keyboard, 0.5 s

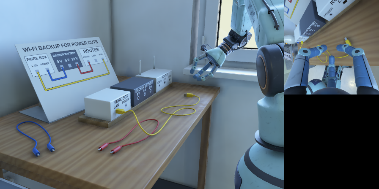R 240 253 1122, -73 67 -11, 66 74 10, 31, tips 0 -23 147, 20 12 146, -20 12 146. Base. Camera 1144, 0 29 96, 100 0 0

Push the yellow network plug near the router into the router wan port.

> f1 B 8 -29 -1.0
